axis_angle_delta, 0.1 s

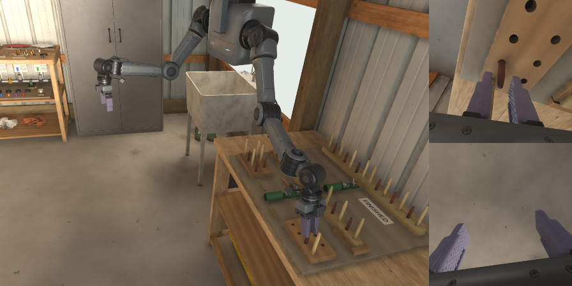R 595 -266 170, 0 0 -100, 0 100 0, 94. L 235 846 96, 1 26 -97, -100 6 0, 26. Base. Camera 984 1277 870, -50 -70 -50, -84 54 9

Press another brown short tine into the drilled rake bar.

right position: 0.0 0.0 0.0
left position: 0.1 0.0 -0.8; rotation: 0.73 -0.65 0.20 0.1; gripper: 0.0
base: 0.0 0.0 0.0
